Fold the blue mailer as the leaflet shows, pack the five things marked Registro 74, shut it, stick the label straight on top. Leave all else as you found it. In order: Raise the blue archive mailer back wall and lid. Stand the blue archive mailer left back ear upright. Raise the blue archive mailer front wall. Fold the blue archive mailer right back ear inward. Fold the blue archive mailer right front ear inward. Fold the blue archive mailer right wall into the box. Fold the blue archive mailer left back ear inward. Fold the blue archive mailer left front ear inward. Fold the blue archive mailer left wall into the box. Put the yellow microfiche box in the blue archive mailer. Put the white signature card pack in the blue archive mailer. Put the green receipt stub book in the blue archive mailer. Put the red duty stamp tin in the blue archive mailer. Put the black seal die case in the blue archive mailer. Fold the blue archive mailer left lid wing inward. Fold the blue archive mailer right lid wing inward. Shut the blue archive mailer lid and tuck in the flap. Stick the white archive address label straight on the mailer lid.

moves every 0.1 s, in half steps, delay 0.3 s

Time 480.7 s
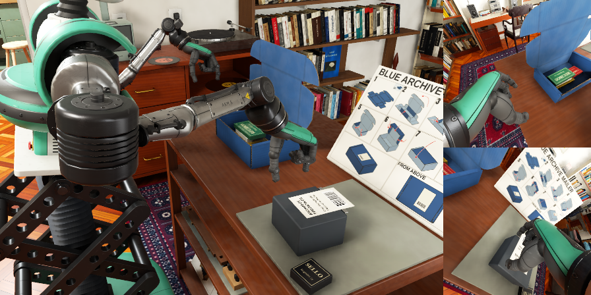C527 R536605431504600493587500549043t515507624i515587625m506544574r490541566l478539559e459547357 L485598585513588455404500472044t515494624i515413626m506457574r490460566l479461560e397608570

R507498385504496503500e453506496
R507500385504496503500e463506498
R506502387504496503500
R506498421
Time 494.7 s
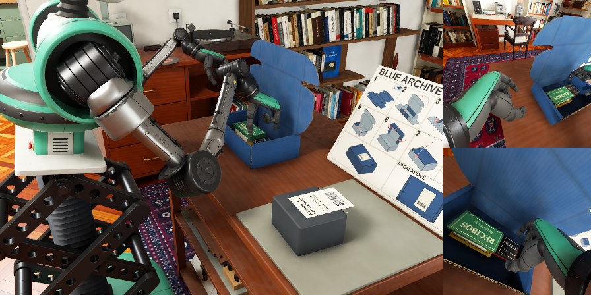C527 R529616516501600500591499541045t515506625i515587626m506544574r490540566l479539560e482606433 L500601586524572435406501466024t515480624i515425626m506457574r490460566l479461560e407609566

R494482479t500509500i500487500 L585524491486494494500t500498500i500502500
R494482479t500509500 L560516490t500497500i500503499m500500498r500500498l500500499
R494484479t500510500i500494500 Lt500501500i500501500m500500499r500500499l501500500
R494486474t500502499i500495499r500500499 Lt500498500i500503500m500500499r500500499l500500499
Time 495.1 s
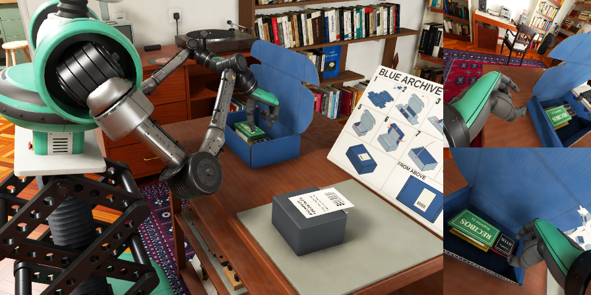C527 R527612512500600500591500541024t515519625i515572626m506544574r490540566l479539560e483606430 L515605586533555423408500461022t515480624i516429626m506456574r490459566l479461560e417608563

R494490474t500502499i501494499m500500498r500501498l500500498 L498498501i499499500m500500501r500500501l500500501
R496494473t500503500i500498500m500500501r500501500l501500500
R497498472t500503500i500498500m500500499r501500500l501500500
R499498471m500500499r500500499l500500499
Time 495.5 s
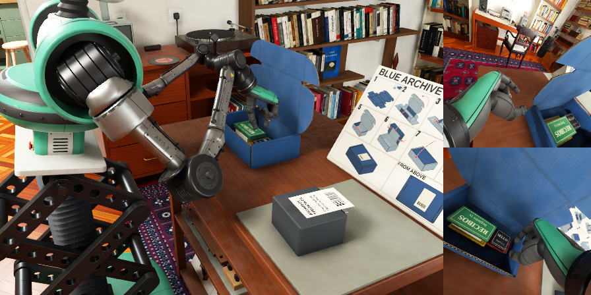C527 R526609507500600500591500541009t515529625i515563626m506544574r490540566l479539560e483606428 L523607585534553422409500460020t515478624i516430626m506456573r490460565l479461559e421606562

R497500472t500502500i500501500m500500501r500500501l500500501
R497500472l500500501
R500504473
R500522482
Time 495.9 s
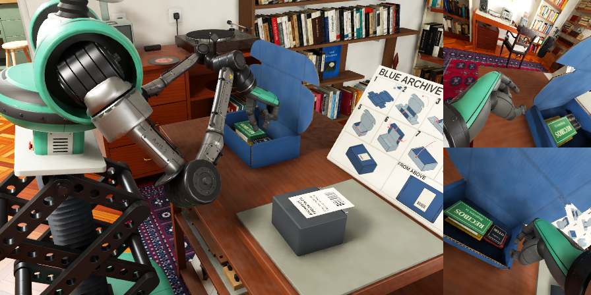C527 R526608502500600500591500541006t515531624i516560625m507544573r490540565l479539559e482607423 L523607585535553423409500459018t516477624i515430625m506456574r490460566l479461560e421606562

R498540492
R499544498
R500536500
R500522500
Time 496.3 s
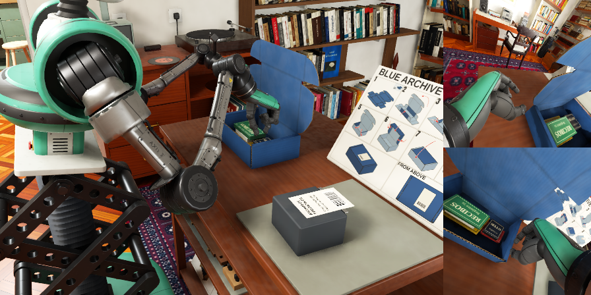C527 R526610497500600500591500541005t515532624i516561625m507544575r490540566l479539560e480608418 L523607585535553423409500459018t516477624i515430625m506456574r490460566l479461560e421606562

hold
hold
Ri500501500
hold
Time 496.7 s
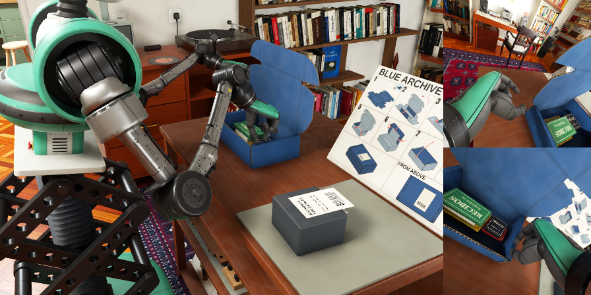C527 R526615497501600501591499541004t515533624i516560625m507544575r490541566l479539560e477609416 L522606585535553423409500459018t516477624i515430625m506456574r490460566l479461560e421606562

hold
Rt500499501
Rt500502500i500499500m500500499r500500499l500500499 L504500500
Rm500500497r500500498l500500498 L505500502
Rr500500497
Ri500498500m500500497l500501498
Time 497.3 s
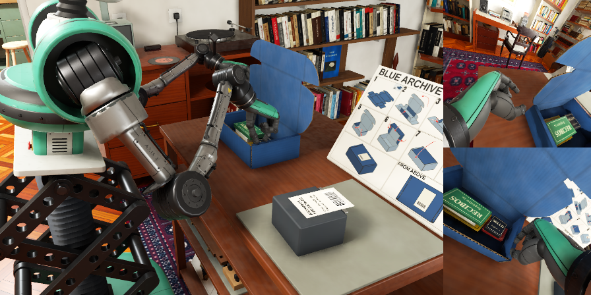C527 R526615497501600501591499541004t515533624i516561625m507544575r490541566l479539560e477609416 L522607585535553423409500459018t516477624i515430625m506456574r490460566l479461560e421606562

hold
hold
R499518498r500500499 L513500476
R499520498t500501500i500499500 L522500451e496510484
R499522498 L527502442e492510488
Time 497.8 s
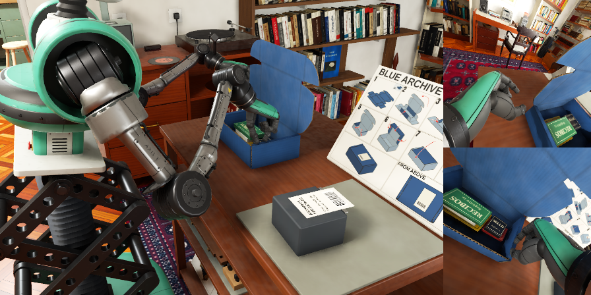C527 R526615497501600501591499541004t515533624i516560625m507544571r490540563l478540557e477609416 L523607585535553423409500459018t516477624i515430625m506456574r490460566l479461560e422606562

R499524498m500500501r500500501 L518502451e491510491
Rl501500501 L495502462
L471500468504500500500
Ri500500499r500500501 L456502470513500498500
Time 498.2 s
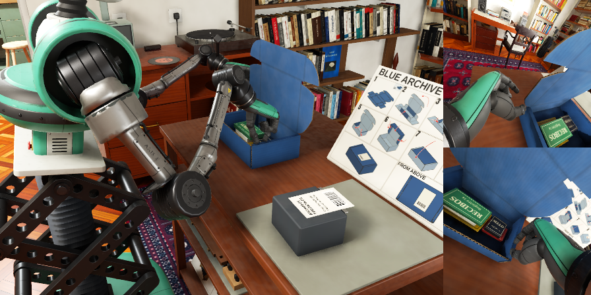C527 R525615497501600501591499541004t515533624i516560625m507544571r490540563l478540557e477609416 L526606577535553423409500459018t516477624i515430625m506456574r490460566l479461560e421607560

Ri500500499m500500501 L455504469520500495500
Ri500499500 L463506461524500495500
R502524499 L473506451526500494500
Rt501501500i500499500m500500499 L489504443530500492500i501504500
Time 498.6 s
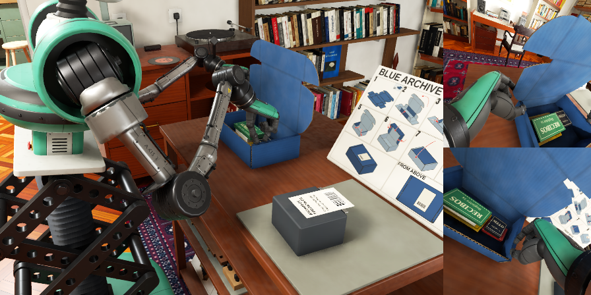C527 R525615497501600501591499541004t515533624i516561625m507544572r490540564l479540558e477609416 L521606570535556425409503459018t516477624i515429625m506456574r490460566l479461560e415611557

Ri500499500r500500499l500500499 L503504438530500489500i501505500e465512484
Rt501501500 L517504440532502484500i502505500e470506497
L528504448533502481500i502506500e482504495
Rm500500499 L540506460532502479500
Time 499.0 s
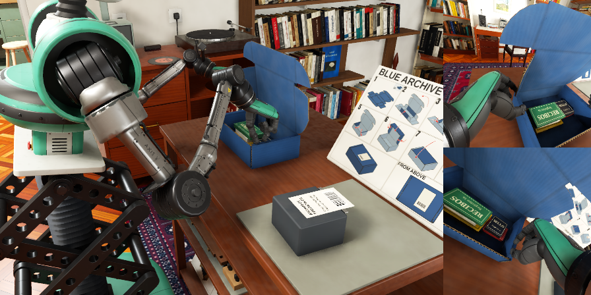C527 R525615497501600501591499541003t514534624i516559625m507544573r490540564l479540558e477609416 L515608563540567437410515459020t516477624i514427625m506456574r490460566l479461560e405616552

L551506472532500479500
Rt501500500i500501500 L557506485528500479500
Rm500499500 L554506496525500483500i500498500e521494505
Rm500499501 L537506502514498488500i500497500e513494512
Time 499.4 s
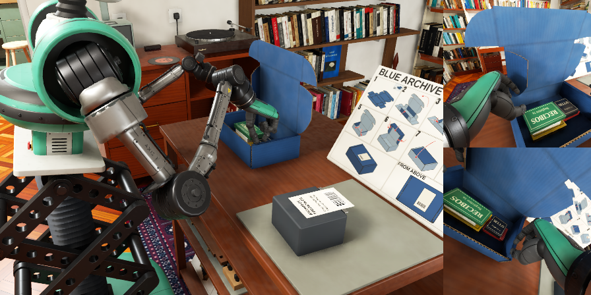C527 R525615497501600501591499541003t514534624i516559625m507544572r490540563l479540557e477609416 L519608553548574454413534465016t516476624i516433625m506457574r490460566l479461560e401617550

Rt501501500i500500501 Li499495500e504496507
Rm499500500 L507502501
Rt501502500i500499500 Li499493501
Rm500500499r500500499 Li499493501
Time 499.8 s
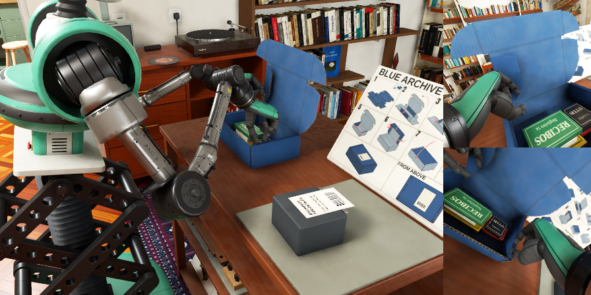C527 R525615497501600501591499541003t515533624i516559625m507544571r490540563l479540557e477609416 L529609552557575467418550472015t516476624i516435625m506456574r490460566l479461560e404616550

Rt501502500i500501500 Li499493501
Rt501501500i500501500 Li499493501
Li499493501
Rt501502500
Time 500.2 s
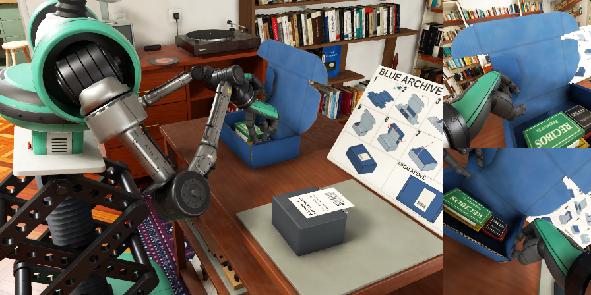C527 R525615497501600501591499541003t515533624i516558625m506543571r490540563l479540557e477609416 L529609552558575467419550471017t516476624i516433625m506456574r490460566l479461560e404616550

Ri500499500
Li499494500
Rm500500499
R503512496501500502500i499500500 L488502495t499496500i499503500
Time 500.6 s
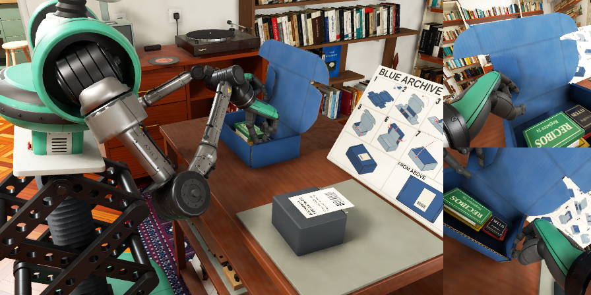C527 R525615497501600501591499541003t515533624i516559625m507543571r490540563l479540557e477609416 L529609552558575467419550471018t516476624i515430625m506456574r490460566l479461560e404616550

R504484491507500505500t500497500i499504500m500500501r500500501 L452502479t499495500i500508500
R508462485516502510500t500492501i499509501m500500502r500500502l500500502 L422502469503500505500i501510500
R512456479526502512500t500490501i499511501 L419498471507498514500t500496500i500505500
R514470475534500514500m499500502r500500502 L433492482510494524500t500496500i500503500
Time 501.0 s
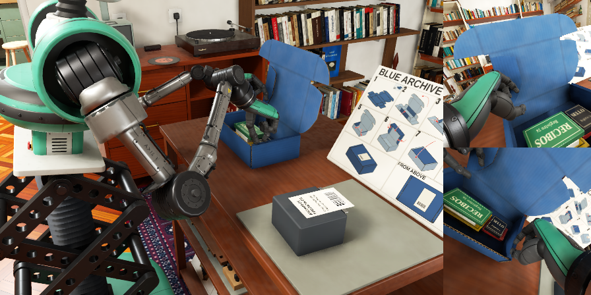C527 R525615497500600501591499541003t515534624i516559625m507543570r490540563l479540557e477609416 L529609552558574467419551471018t515476624i515429625m506456574r490460566l479461560e404617550

R518486473535500516500t500496500i500504500m499500502r500500502l500499501 L454492494513490531500t501500500i500501500
R521492474535500516500 L470494502515490535500t500499499i500503499m500500499r500500499l500500498
R521494474534500514500m500500501 L479494508515490535500t500501500i500499500m500500501r499500500l500500499
R518494473536500513500 L480492510515490535500t500497500i500502500m500500499r500500499
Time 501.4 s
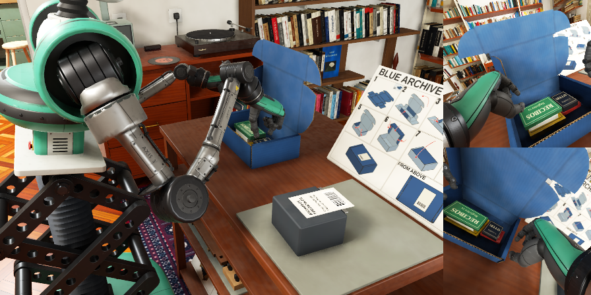C527 R527608493492598517592500540016t515525625i515569626m507543573r490540565l479540559e475610413 L514608547552580471415545471008t515470624i515437625m506456574r490460566l479461560e393619547

R516494474537502515500 L481492512515490535500m500500498r500500498l501500499
R518494473535502516500 L482492509515490535500m500500497l501499498
R519496475535500516500 L483496511515490535500t500499500i500499500m500500501r500500501l500500501
R522496476534500514500 L485504510515490535500
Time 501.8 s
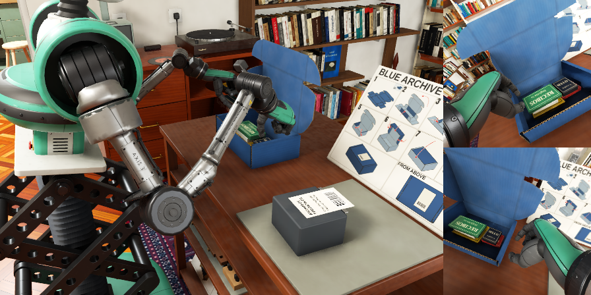C527 R531606488481588543591500541018t515524624i515570626m506543574r490540566l478539560e467613408 L507607548531594485409525468006t515469624i515439625m506456574r490460565l478461559e402617550

R524496477534500514500 L485520510514490533500t500501500
R530498480535500516500 L487532506511492526500
R544500485535500516500 L493538504
R562502498529502513500 L498536501
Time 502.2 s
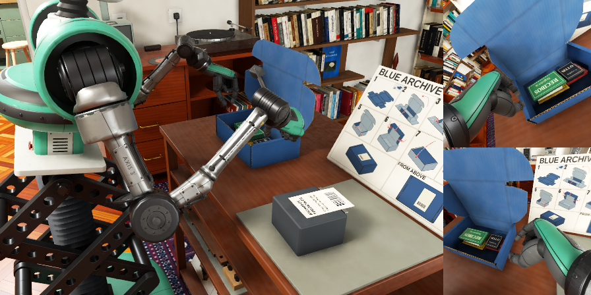C527 R534605484473575561592500540018t515524624i515570626m506543574r490540566l478539560e463614408 L503607551511599495407509463004t515467624i516439625m506457573r490460565l478461559e409614553

R582508517517502507500 L499532498
R597512532 L499524498
R602514539 L498516501
R588512534 L498516501501500502500t500498500i500501500
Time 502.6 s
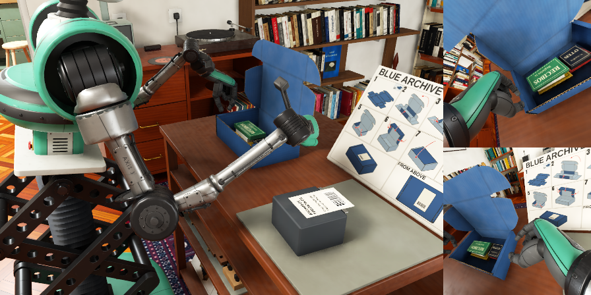C527 R543604482466555576592500540018t515524624i515570626m506543574r490540566l478539560e464615412 L501614552500600499408500460005t515468624i516439625m506456574r490460566l478461560e410614554

R551508522 Lm500500498r500500498l501500498
R518504509
Lm500500497r500500497
Lt500497500i500502500l500499498
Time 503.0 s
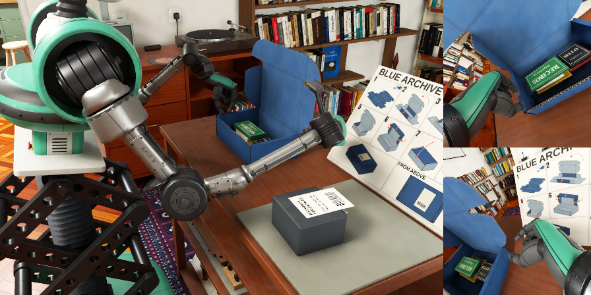C527 R562606489465552578591500541018t515524624i515570626m506543574r490540566l478539560e479608420 L502616551501600500408501460005t515468624i516439625m506456574r490460566l478461560e409614554

hold
hold
hold
Lt500498499
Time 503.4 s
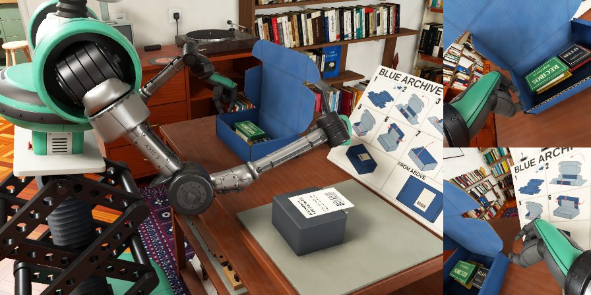C527 R564606490466553578592500540018t515524624i515570626m506543574r490540566l478539560e481607421 L502615551501600500408501460005t515468624i516439625m506456571r490460563l479461557e409614554

R504502503 Li500501500l500500501
Lt500499500m500500501r500500501
Lt500499500
hold
R499500503 Lm500500501r500500501l501501501
R493500521
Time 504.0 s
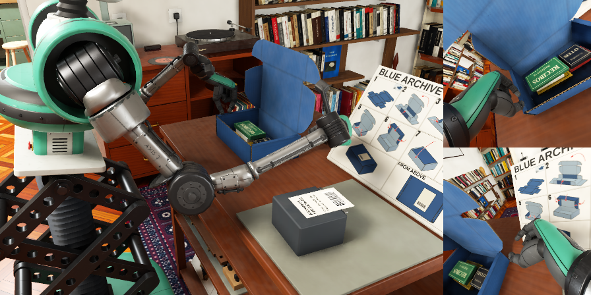C527 R564607490466553578592500540018t515524624i515570626m506543574r490540566l478539560e481607421 L502615552502600500408501460003t515467624i516440625m507456572r490460564l478460557e409614554

R485502546500498500500 L498518501i500499500
R482502558 L498522501
R481500552 Lm500500501
R470500529 L498524501
R458500501498500496500
